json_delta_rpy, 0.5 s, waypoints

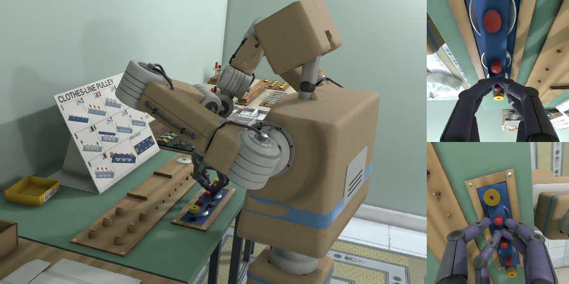R 289 -66 49, 0 0 -100, -100 8 0, 26, tips 0 -22 146, 0 21 147. L 284 -36 45, 8 -41 -91, 98 19 0, 0, tips 0 6 145, 0 -7 146. Base. Camera -325 1147 635, 44 -84 -32, -87 -49 9

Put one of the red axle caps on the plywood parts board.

{"right": {"position": {"x": -0.3, "y": -0.9, "z": -3.7}, "rotation": {"roll": 0.0, "pitch": -0.1, "yaw": 0.0}, "grip": 0.21, "thumb": {"thumb_x": 0.0, "thumb_y": 0.4, "thumb_z": -0.2}, "index": {"index_x": 0.0, "index_y": 0.3, "index_z": 0.1}}, "left": {"position": {"x": -0.4, "y": 0.7, "z": -12.1}, "rotation": {"roll": 0.0, "pitch": -0.1, "yaw": 0.0}, "thumb": {"thumb_x": 0.0, "thumb_y": -37.7, "thumb_z": -30.9}, "index": {"index_x": 0.0, "index_y": 49.4, "index_z": -48.7}}, "base": {"forward": 0.1, "left": 0.0, "turn_left": 0.0}}
